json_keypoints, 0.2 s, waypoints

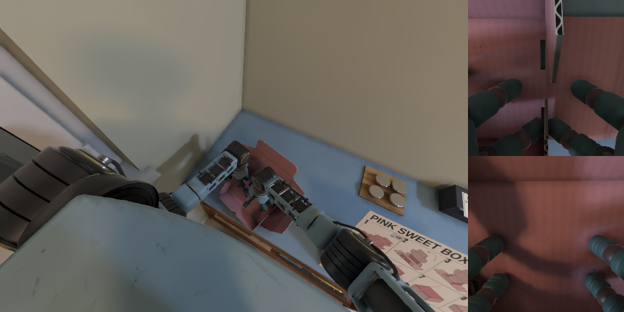R 374 70 15, 0 0 -100, 26 96 0, 69, tips 18 -43 129, 19 43 129, -19 43 129, -19 -43 129. L 411 191 37, 2 0 -100, 27 96 0, 39, tips 18 28 131, 19 -27 131, -19 -7 127, -19 7 128. Base. Head 30 58. Camera 109 34 776, 46 27 -85, 50 -87 0
{"right": {"points": [374.1, 69.9, 135.0, 362.3, 26.7, 15.0, 385.8, 113.0, 15.0], "thumb": [18.3, -42.6, 129.1], "index": [18.6, 43.1, 129.1], "middle": [-18.6, 43.2, 129.1], "ring": [-18.6, -42.8, 129.1]}, "left": {"points": [409.3, 190.7, 157.0, 419.1, 219.2, 37.1, 403.3, 162.0, 36.9], "thumb": [18.1, 28.2, 130.9], "index": [18.6, -27.4, 130.7], "middle": [-18.6, -6.7, 126.9], "ring": [-18.6, 7.3, 127.6]}, "base": [0.0, 0.0, 0.000], "head": [0.525, 1.014]}

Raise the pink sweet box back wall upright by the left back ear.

{"right": {"points": [373.9, 67.7, 125.7, 362.5, 26.1, 5.9, 385.2, 108.6, 5.6], "thumb": [19.3, -40.6, 129.2], "index": [18.6, 41.9, 129.1], "middle": [-18.6, 44.5, 129.5], "ring": [-18.6, -40.1, 129.6]}, "left": {"points": [397.7, 194.2, 136.3, 416.0, 220.5, 16.9, 400.1, 163.2, 16.7], "thumb": [18.0, 28.6, 130.5], "index": [18.6, -28.0, 130.5], "middle": [-18.6, 3.7, 121.5], "ring": [-18.6, -3.3, 122.5]}, "base": [-0.1, 0.0, 0.000]}
